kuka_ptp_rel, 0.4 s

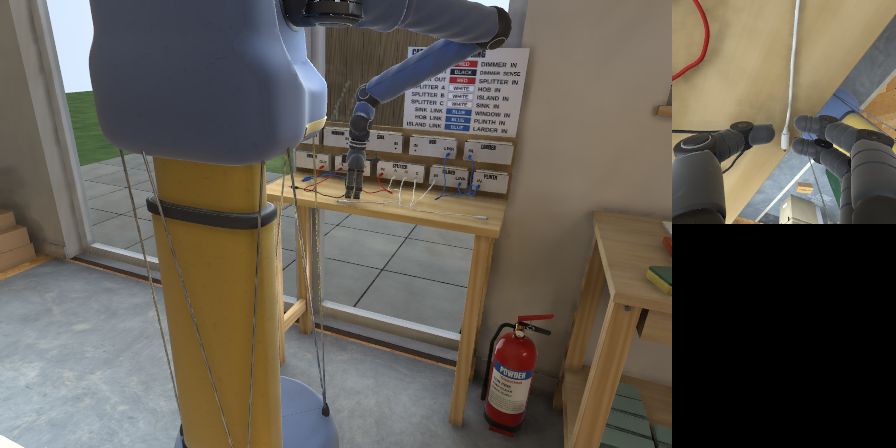R joints 86 36 -126 125 -54 -20 -34, 485 -139 876, -5 9 -99, -91 -42 1, 20, tips 0 -22 158, 15 21 160, -15 20 160. Torso joints 886. Camera -963 -661 1377, 86 34 -37, 38 -93 1

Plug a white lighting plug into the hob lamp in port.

PTP_REL {A1 -0.32, A2 -0.10, A3 -0.05, A4 -0.25, A5 0.29, A6 -0.15, A7 -1.03}
GRIP(20.6)
